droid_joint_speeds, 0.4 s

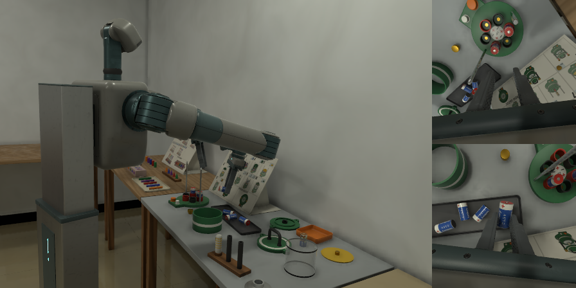R joints 73 23 -84 83 -90 85 -86, 609 -64 870, -21 15 -97, 58 82 1, 25. L joints 97 35 -109 104 93 -60 12, 616 114 955, 8 -24 -97, 82 56 -7, 40. Torso joints 747. Base. Camera -546 -1138 1348, 70 70 -16, 71 -70 4

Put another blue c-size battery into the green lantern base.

[0.00, 0.13, 0.24, -0.06, 0.36, -0.03, 0.38, 1.00, 0.00, -0.05, 0.35, -0.20, 0.48, 0.09, -0.62, 0.69, 0.001, 0.000, 0.000, 0.000]
